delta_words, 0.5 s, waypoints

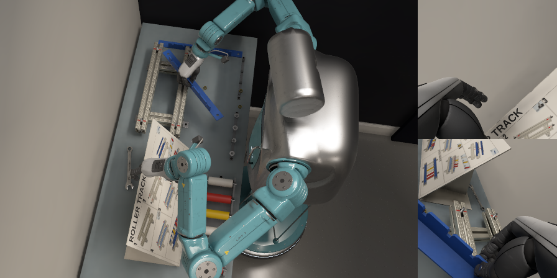R -12 1440 897, 1 100 0, -81 1 -58, 0, tips 15 40 125, 21 54 125, 5 55 125. L -97 1223 439, 0 100 0, 99 0 -14, 96, tips 15 12 123, 21 -106 124, 4 -106 125. Base. Camera 2365, 4 91 42, 100 -4 0

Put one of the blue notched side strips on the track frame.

R left 24 up 1 away 9 cw 26 open 1t502514495i499492497m499496498 L right 0 B500500500
